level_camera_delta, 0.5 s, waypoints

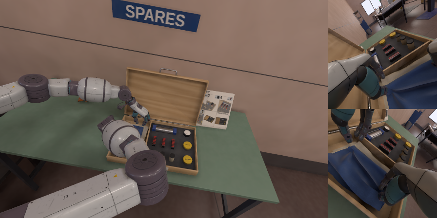R -148 889 558, -24 97 0, 97 24 2, 7, tips 21 45 153, 30 71 154, 6 72 154. L -57 835 750, 0 100 0, -99 0 13, 25, tips 21 -35 153, 29 -80 155, 6 -81 154. Base. Camera 928, 9 67 74, 99 -13 0

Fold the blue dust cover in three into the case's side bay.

R503504500500500500502t500500500i500501500m500500500 L500500500500500500499t500500500i500500500m500500500 B500500500
